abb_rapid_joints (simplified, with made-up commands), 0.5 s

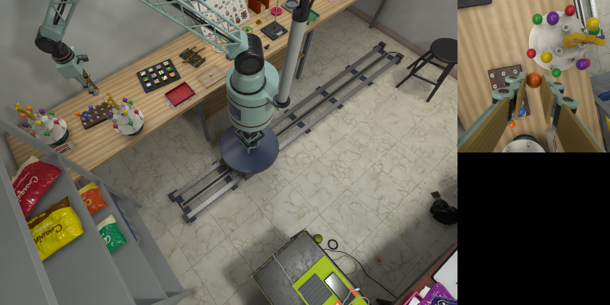R joints 35 42 91 -2 49 -9, 714 -485 1081, -3 -1 -100, 42 91 -2, 25. Torso joints 221. Base. Camera 625 701 2131, -22 -36 -91, -79 61 -5
MoveAbsJ [34.8,41.9,90.5,-1.7,48.6,-8.7], v10, fine, tool0;
g_MoveTo 25.0;
Set_torso [220.9];
Set_base [0.0,0.0,0.0];

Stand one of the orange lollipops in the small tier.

MoveAbsJ [32.4,38.9,96.4,-0.5,47.9,-10.8], v150, fine, tool0;
g_MoveTo 24.3;
